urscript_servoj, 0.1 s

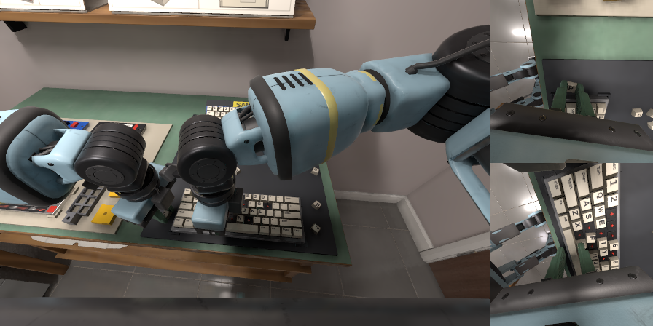R joints 132 5 -101 109 102 -77 18, 351 50 53, -8 0 -100, 99 -11 -8, 25. L joints 123 50 -98 132 85 -84 -25, 382 187 27, 0 0 -100, 95 -30 0, 17. Torso joints 336. Base. Head 0 51. Camera 213 0 430, 62 0 -78, 0 -100 0
servoj([2.3109, 0.0844, -1.7542, 1.9090, 1.7717, -1.3358, 0.3147]) # right
rq_move(196) # right
servoj([2.1407, 0.8690, -1.7031, 2.3111, 1.4914, -1.4720, -0.4286]) # left
rq_move(215) # left
set_torso([0.336])
set_base([0.000, 0.000, 0.0000])
set_head([0.0015, 0.8976])

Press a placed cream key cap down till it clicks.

servoj([2.3391, 0.1395, -1.7539, 1.9394, 1.7740, -1.3450, 0.3252]) # right
servoj([2.1882, 0.8370, -1.6699, 2.3031, 1.5624, -1.5009, -0.5039]) # left
rq_move(224) # left
